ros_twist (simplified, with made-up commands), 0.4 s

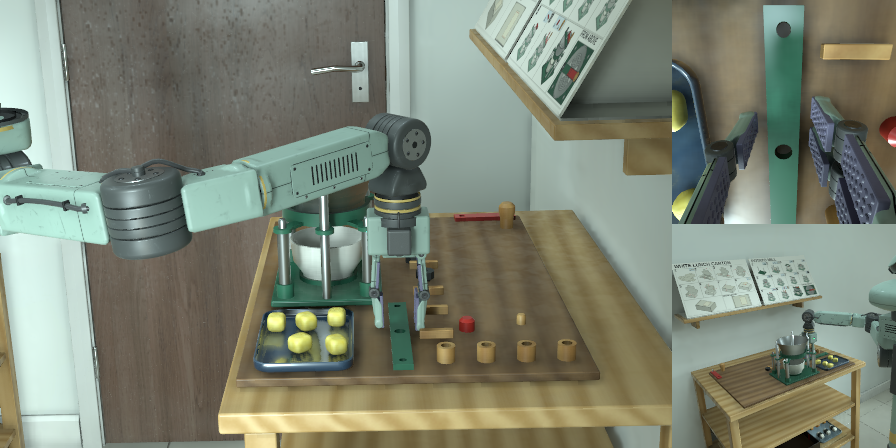R 794 -40 36, 0 0 -100, 100 -1 0, 42. Base. Camera 741 -1438 589, -2 96 -29, 100 1 -3

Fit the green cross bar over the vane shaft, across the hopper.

twist: {linear: {x: -0.001, y: 0.000, z: -0.007}, angular: {x: 0.00, y: 0.00, z: 0.00}}
gripper: {position: 0.002}
cmd_vel: {linear: {x: 0.000, y: 0.000}, angular: {z: 0.000}}
